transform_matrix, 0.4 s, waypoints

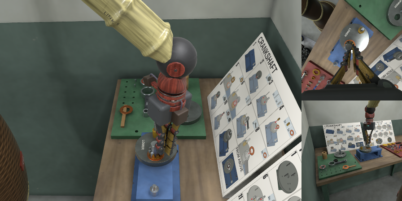R 591 -198 131, -9 8 -99, 94 34 -6, 5. Camera 418 -713 743, 21 74 -64, 95 -31 -4
matrix: -0.335 0.938 -0.087 0.591 0.937 0.341 0.078 -0.198 0.103 -0.055 -0.993 0.131; gripper: 0.005

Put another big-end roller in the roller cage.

matrix: -0.335 0.938 -0.086 0.591 0.937 0.341 0.078 -0.198 0.102 -0.055 -0.993 0.128; gripper: 0.000
